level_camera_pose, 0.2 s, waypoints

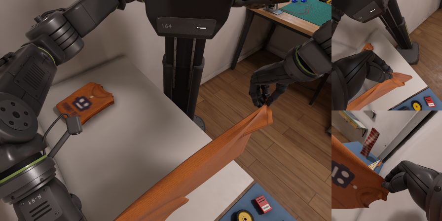R -115 335 18, 15 97 -19, 59 -24 -77, 0, tips 13 35 103, 13 49 106, 3 46 105, -11 40 103, -23 42 91. L 235 335 289, 14 97 -18, 59 -23 -77, 0, tips 11 -30 105, 19 -41 105, 7 -43 107, -11 -38 102, -23 -40 92. Base. Camera 738, -1 79 61, 100 1 0
R471584255515597481559476423000t500500500i500500500m500500500r500500500l500500500 L559584322514597482559477423000t500500500i500500500m500500500r500500500l500500500 B500500500

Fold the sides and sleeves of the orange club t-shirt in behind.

R472583254515597480559475423000t503522489i503483493m501492496r500499500 L559584321515597481559476423000t504471486i497516492m498510495r500500501l500499500
